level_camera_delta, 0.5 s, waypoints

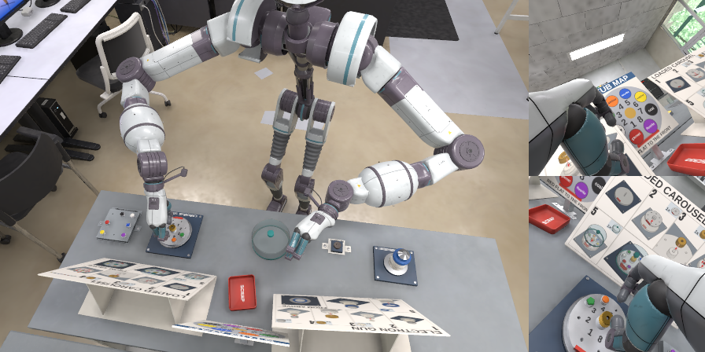R -368 1037 522, -1 100 -4, -4 -4 -100, 13, tips 24 35 133, 26 82 135, 9 54 92. L 65 930 364, -44 64 -63, 37 77 52, 14, tips 24 -34 133, 26 -83 136, 9 -54 93. Camera 1104, -2 81 59, 100 2 0

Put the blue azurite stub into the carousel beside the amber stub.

R373499529499567502499t500500500i500499500m500500501 L500500500500500500501t500501500i500500500m500500500
